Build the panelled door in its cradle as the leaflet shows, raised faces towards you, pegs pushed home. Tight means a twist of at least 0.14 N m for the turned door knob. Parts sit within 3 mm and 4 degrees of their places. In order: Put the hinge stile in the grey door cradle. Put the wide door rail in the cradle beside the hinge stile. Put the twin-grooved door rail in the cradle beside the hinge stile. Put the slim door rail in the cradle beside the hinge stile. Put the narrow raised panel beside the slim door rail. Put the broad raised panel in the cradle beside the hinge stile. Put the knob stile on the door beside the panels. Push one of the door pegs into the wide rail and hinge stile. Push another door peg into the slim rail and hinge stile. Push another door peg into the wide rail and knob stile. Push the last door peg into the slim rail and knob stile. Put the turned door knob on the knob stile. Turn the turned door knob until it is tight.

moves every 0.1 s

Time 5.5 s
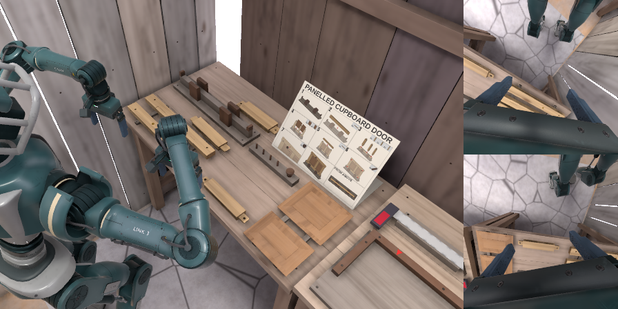C549 R466719413500600500411500546110e482690345 L403717463500600500411500546110e336672496

hold
B501498501
B505494505
B510489511
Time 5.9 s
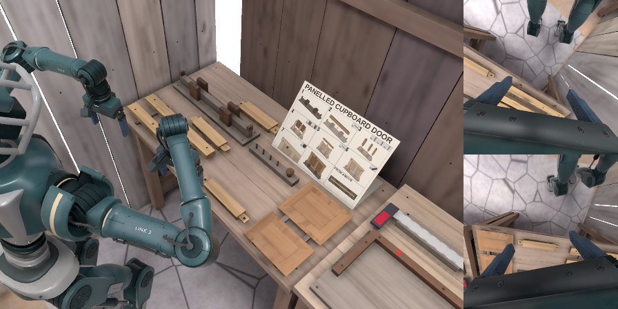C549 R467718414501600500411500545110e484690346 L404717463500600500411500545110e337672496

B515483516
B519478521
B523473525
B527470529
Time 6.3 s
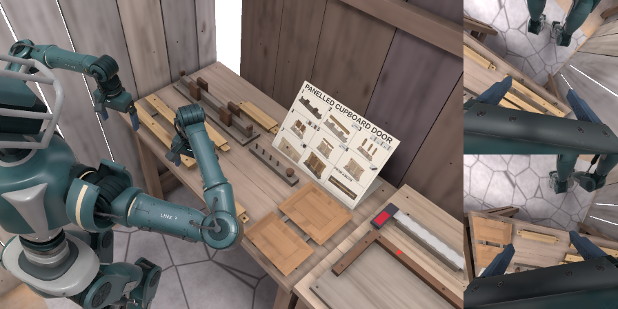C549 R476718423500600500409500540110e497690356 L411717469500600500408500540110e342672498

B530467531
B531465533
B532464534
B532465534
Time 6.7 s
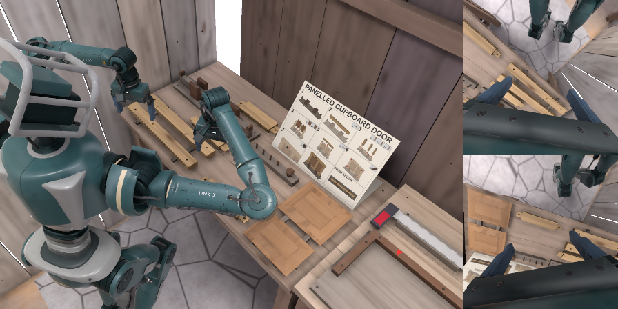C549 R493718442500600500405500530110e519690375 L423717480500600500405500530110e351672501

B531466533
B530467532
B527469529
B524473526
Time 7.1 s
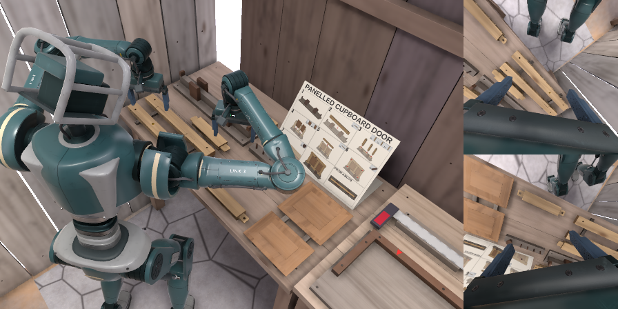C549 R505719458500600500403500522110e538690396 L432717490500600500402500522110e359672506

B520477522
B516482517
B511487512
B506493507
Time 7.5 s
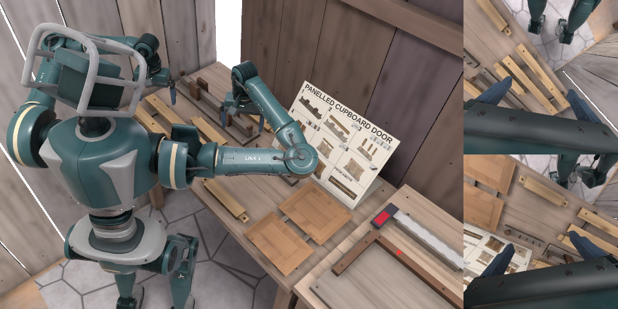C549 R511719469500600500401500517110e548690409 L437717497500600500401500517110e363672509

hold
hold
hold
hold
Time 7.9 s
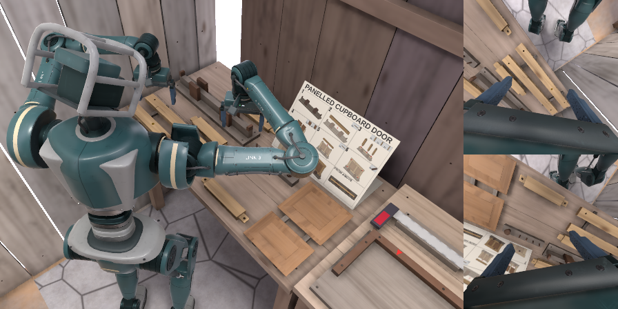C549 R511718469500600500401500517110e548690410 L437717497500600500401500516110e363672509

hold
L503503505498497499460
L506508512496494499460
L510516523494489498460
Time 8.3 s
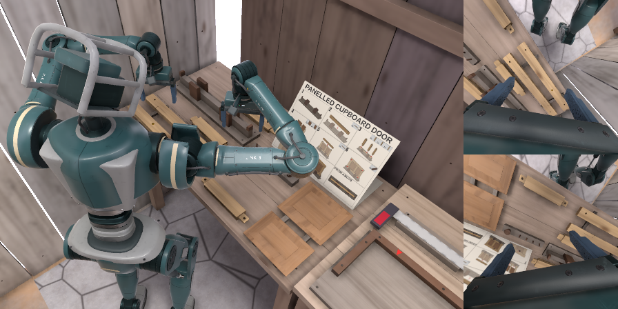C549 R511718469500600500401500517110e548690410 L439719501501600496401502510096e363673509

L513523532492485497466
L512529538491482496500
L511533540491481496500
L508536541492480497500
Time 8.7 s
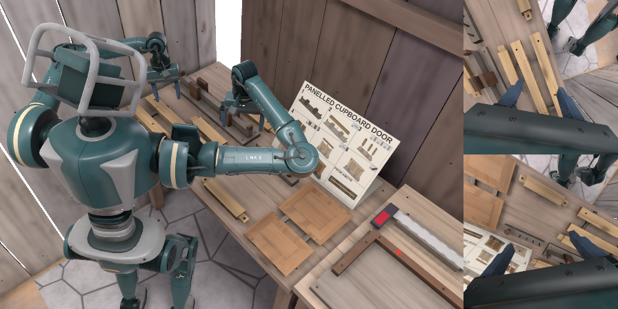C549 R511718469500600500401500517110e548690410 L444732517509598484402506483067e365683511

L505539540493480498500
L501541538494481499500
L496543536495482499500
L492545535496483500500
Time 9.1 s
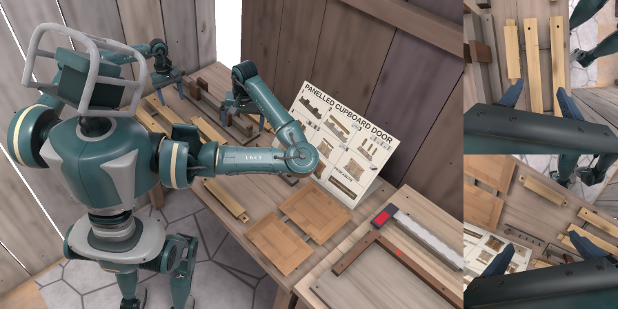C549 R511719469500600500401500517110e548690410 L443749533516596478410505457067e367694512

L489546533497483501500
L488545529497484502500
L488541525498486502500
L490530518499490501500
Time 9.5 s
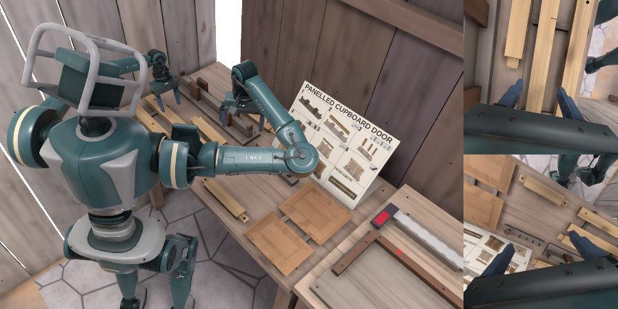C549 R511719469500600500401500517110e548690410 L438767544518596477421500438067e369705511

L493519512500494501500
L496509506500497500500
hold
hold
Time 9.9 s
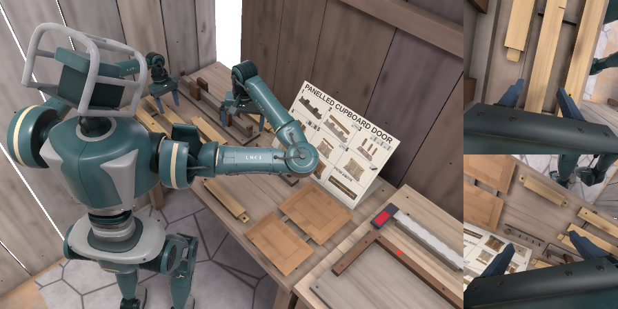C549 R511719469500600500401500517110e548690410 L437771547519596478424500435067e370707511

hold
L501505501
L501512501
L501520500
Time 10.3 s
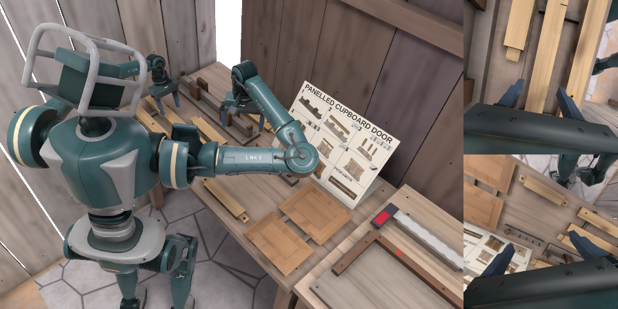C549 R511719469500600500401500517110e548690410 L437774547519596478424500435067e371708511

L500525500
L500527501
L500525501
L501518500
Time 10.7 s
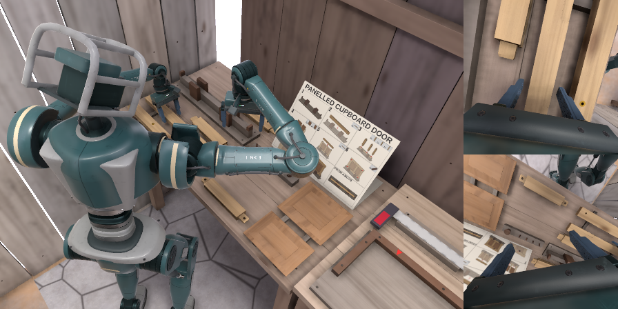C549 R511719469500600500401500517110e548690410 L438785547519596478424500435067e374714509

L500510500
L500504500
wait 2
L500500500
L500500500500500500467
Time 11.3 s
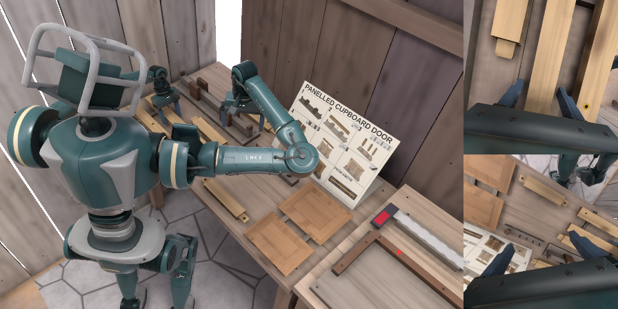C549 R511719469500600500401500517110e548690410 L438786547519596478424500435067e375715508

hold
hold
hold
hold
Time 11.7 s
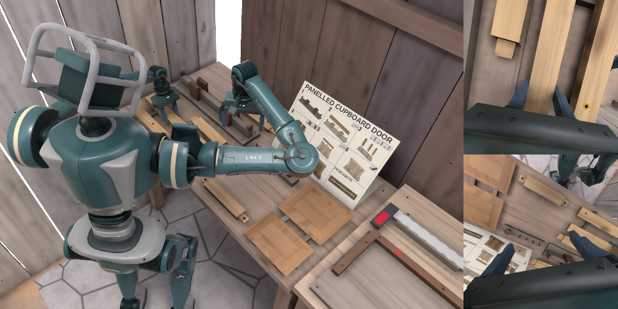C549 R511719469500600500401500517110e548690410 L438787547519596478424500435045e375715508

hold
hold
hold
R500500502500503501460 L500497500
R500499504500508502460 L500494500
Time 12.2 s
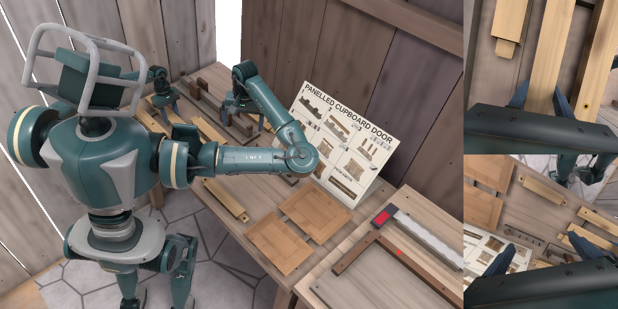C549 R511719470499600500402499520102e548690410 L438786547518596478424500435045e375715508

R499498507500514504460 L500487500
R499497510500520506460 L501483500
R499497512499524508460e500498505 L504479500501500498500
R499497514499525508500e501500504 L507480499503499496500
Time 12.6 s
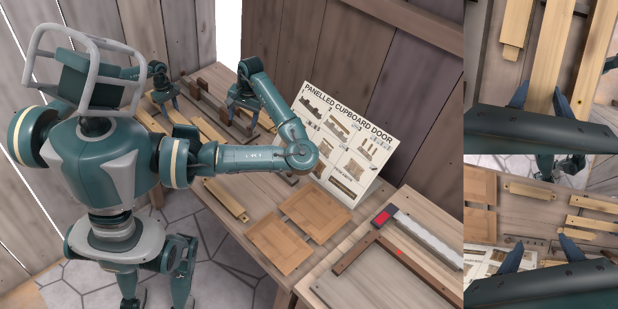C549 R511717474490599501413491548066e548689411 L439779547520596480424502435045e373712510

R499497514500525508500e500501505 L509480498503500495500
R498496514500525508500 L510480497503500494500
R499497513500525508500 L513480496504500493500
R499497514500525507500 L515481496506500492500
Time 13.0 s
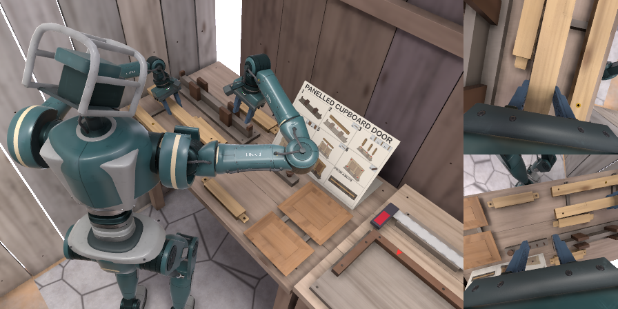C549 R511716480480598506438482576048e548689412 L443771546528595486425513435045e367709511

R499496514500525508500 L517481496507500491500
R500496514500525508500 L518482496507500491500e490491502
R500497514500525508500 L520482496508500490500
R500497515500525507500 L521482496509500489500
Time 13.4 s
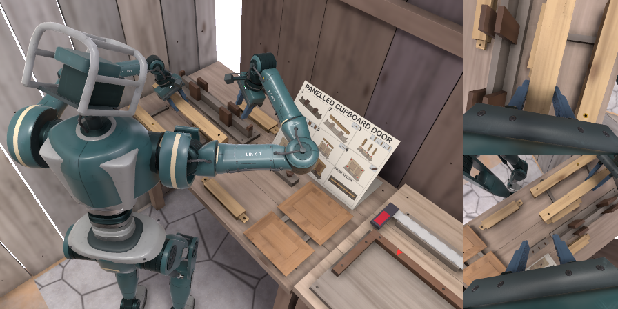C549 R510714486473595513467478592048e548689412 L450765544539592496428528437045e363705512

R500496515500525508500 L522482495509500489500
R500496515500526508500 L522481495509500489500
R501496514500526508500 L523481494509501488500
R501496514499525508500 L523481494509501488500
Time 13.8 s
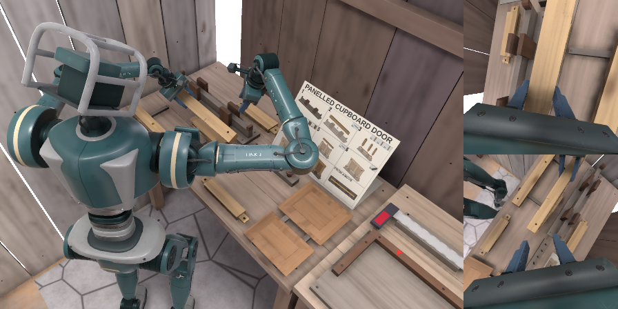C549 R511713493469592525511477597048e548690412 L461756542555583510435550443045e360704512

R500497516498524508500 L522481495509500488500
R498499518497523508500 L522481495509500489500
R496500522496522509500 L522481494509500489500
R494501525494521510500 L523481494510500488500
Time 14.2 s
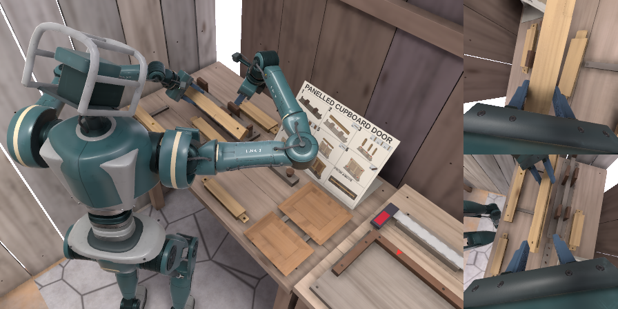C549 R509712501467589531545486588048e548687415 L471748539567571521444567451045e360703512

R491504529490519511500 L522481494510500488500
R488506533488517513500 L522481494509501488500
R485508538486514515500 L522480494509501488500
R483510541485513516500 L522480493509500489500
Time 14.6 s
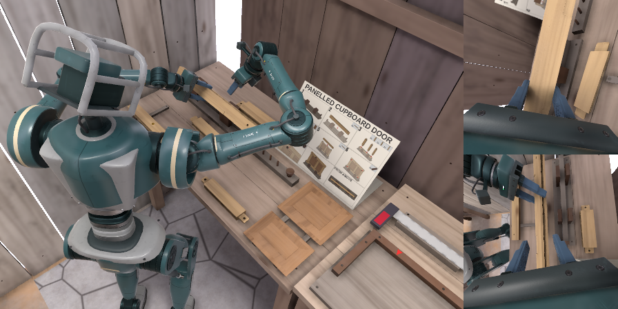C549 R504715516455586523564513576048e546678429 L480740537578555530457582462045e362705512

R483510541485512515500 L520481493509500489500
R484508537486511514500 L519482494508500489500
R488505528489508511500 L514486496506500492500
R492503518493505507500 L509491497504500495500
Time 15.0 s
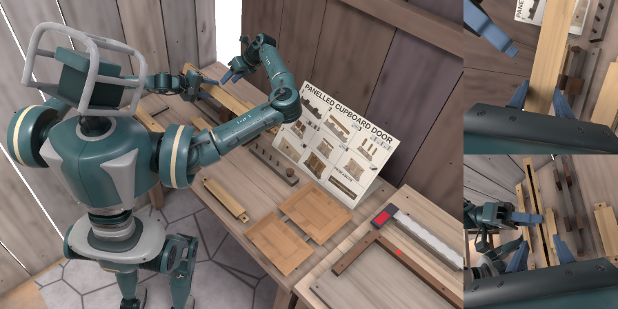C549 R498718530442581513569539561048e539675447 L487734535584541535468590472045e366711511

R496501508497503503500 L504495498
hold
L499499500500500499500
hold
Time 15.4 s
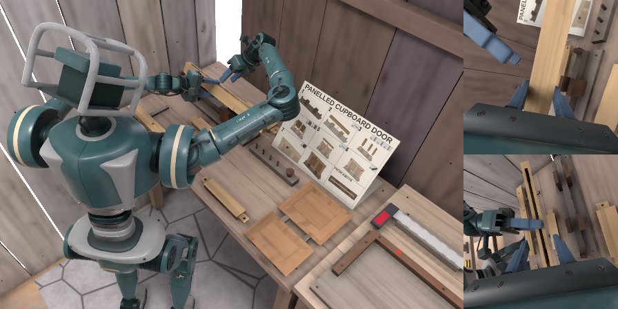C549 R497718531441580513569541559048e538675450 L488733535585540536469591473045e366712511

hold
R499504499e500499498
R498508498501499501500e501501498
R496513497e502503498
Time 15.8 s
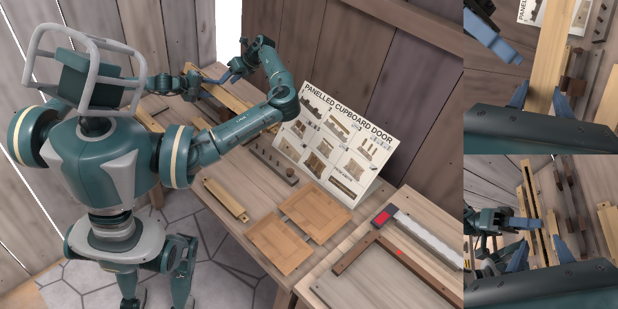C549 R496720531441579514568541560048e538675449 L488733535585540536469591473045e366712511

R494518495501499501500
R492521494
R493520495500499501500
R494518495
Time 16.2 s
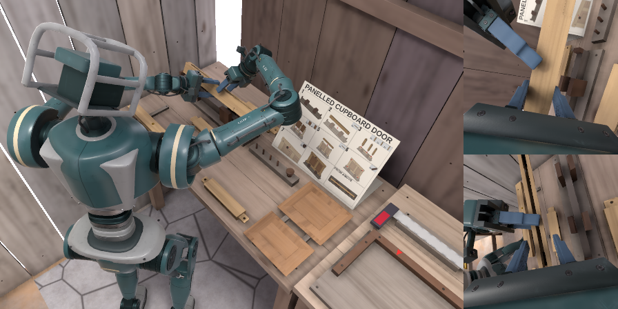C549 R493729529440579513567542561048e540678448 L488733535585540536469591473045e366712511

R495515496
R497510497
R498506498
hold
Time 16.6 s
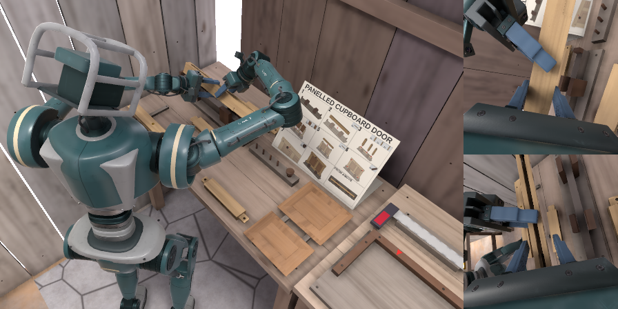C549 R492733528440579513567542561048e540680448 L488733535585540536469591473045e366712511

hold
R500500500
hold
R499500500500500500465
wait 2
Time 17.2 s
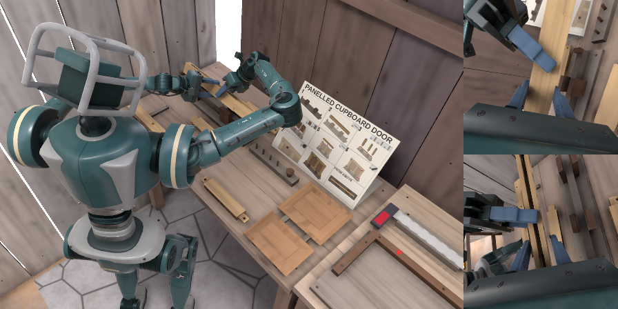C549 R492733528440579513567542561035e540680448 L488733535585540536469591473045e366712511

hold
hold
hold
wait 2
L500500500500500500522
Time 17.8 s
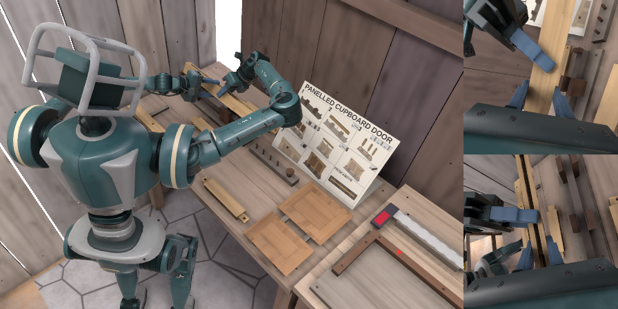C549 R492733528440579513567542561024e540680448 L488733535585540536469591473045e366712511

hold
hold
hold
hold
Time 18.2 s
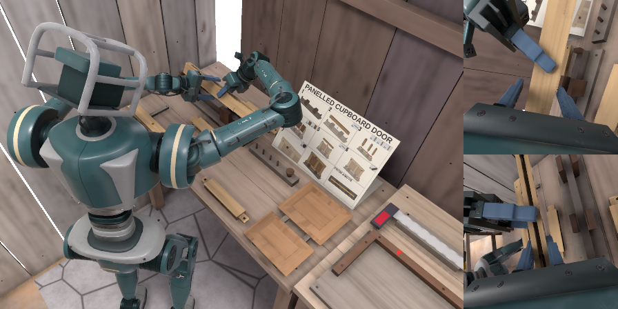C549 R492733528440579513567542561024e540680448 L488733535585540536469591473067e366712511

L500500500
L499499498
L496497495
L488495490
L479493482
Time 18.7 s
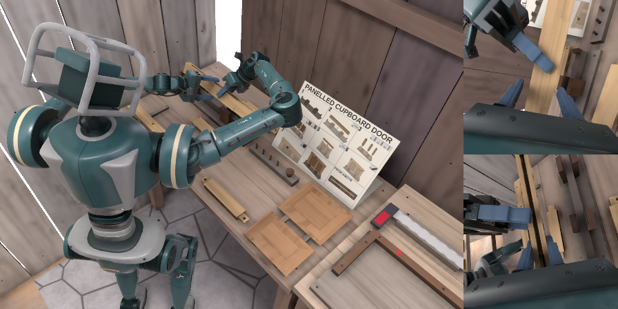C549 R492733528440579513567542561024e540680448 L485732533585540536469591473067e364712511

L471493476e472500501
L467493473
L470495476
L477498482
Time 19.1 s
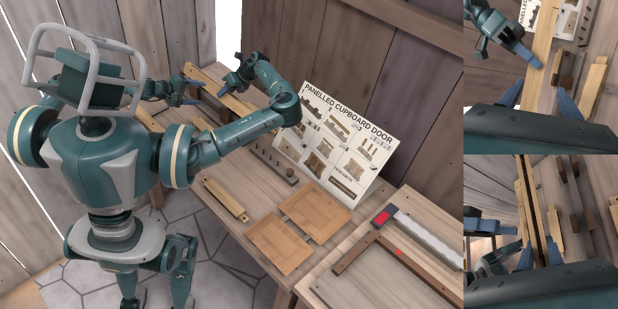C549 R492733528440579513567542561024e540680448 L473729522585539536469591473067e352713511

L485500489
L494501495
hold
hold
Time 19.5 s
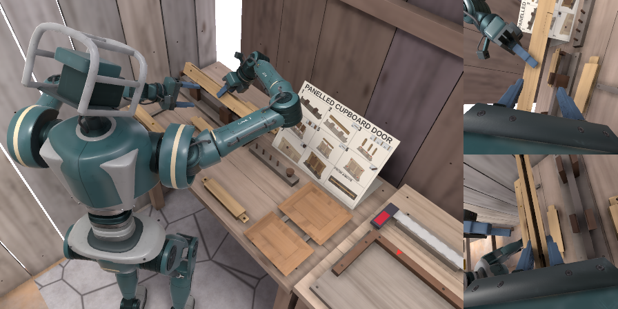C549 R492733528440579513567542561024e540680448 L469729519585540536469591473067e348714510

hold
R502498508502502500500
R505497519504505499500
R509497536506509498500
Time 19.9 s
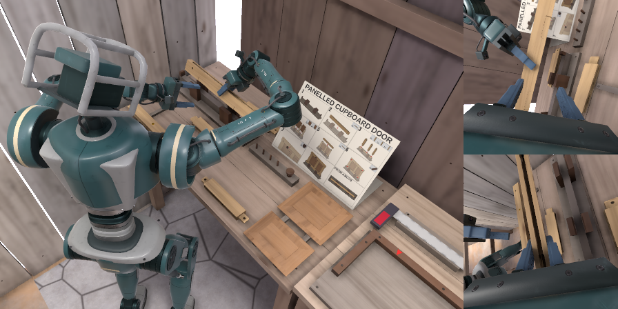C549 R493732531440578517570540560024e540680449 L469729519585540536469591473067e348714510

R512497551508512497500e487496523
R514496561510515496500e483495528 L499500500
R514495564511516495500e481499530
R511500559511513495500e480503529
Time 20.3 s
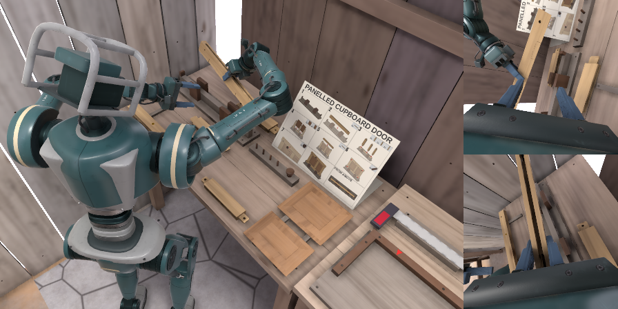C549 R498731555450578538582529549024e533679460 L469729519585540536469591473067e348714510

R505505550510510494500e480504528
R495512537507505493500e480503524
R486519524504500492500
R477528510502494490500
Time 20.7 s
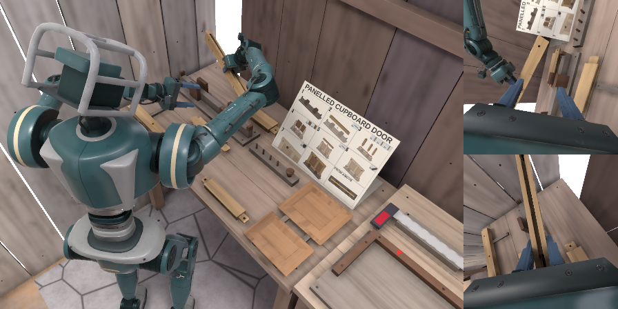C549 R497736572461577550588516545024e524681471 L469729519585540536469591473067e348714510

R470534499500490488500
R464538489498486488500
R463537485497486489500
R472529487497489491500
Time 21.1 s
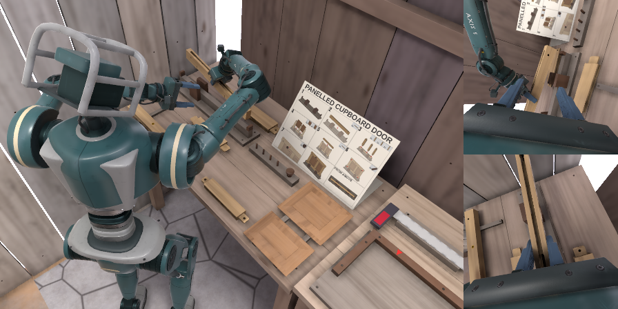C549 R483752569466585542580503559024e518683477 L469729519585540536469591473067e348714510

R482518492498493494500
R492508496499496498500
hold
hold
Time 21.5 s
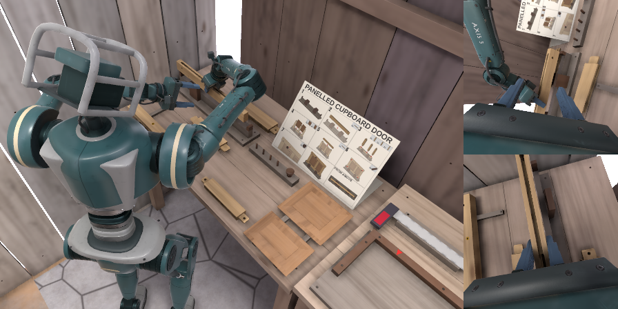C549 R478757567468587538576500565024e516684479 L469729519585540536469591473067e348714510

hold
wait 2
R502500501
R504501504
R506503506
